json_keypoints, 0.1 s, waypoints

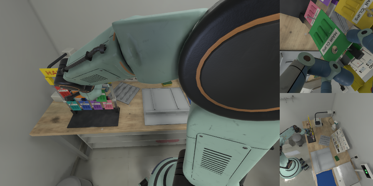R 474 156 294, 51 -19 -84, 72 -45 54, 59, tips 0 29 103, 36 21 147, -37 21 146. Base. Camera 40 167 678, 60 -37 -71, -52 -85 0
{"arm": {"points": [413.1, 178.9, 394.9, 446.1, 173.9, 273.1, 502.5, 138.6, 315.3], "thumb": [0.0, 28.6, 102.6], "index": [35.6, 20.7, 146.8], "middle": [-36.9, 20.9, 146.4]}, "base": [0.0, 0.0, 0.000]}

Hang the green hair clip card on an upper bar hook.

{"arm": {"points": [434.6, 160.2, 390.5, 476.2, 157.5, 273.6, 520.9, 127.3, 307.6], "thumb": [0.0, 28.9, 102.2], "index": [30.8, 20.3, 146.1], "middle": [-32.3, 20.2, 145.7]}, "base": [-0.3, -0.5, 0.000]}
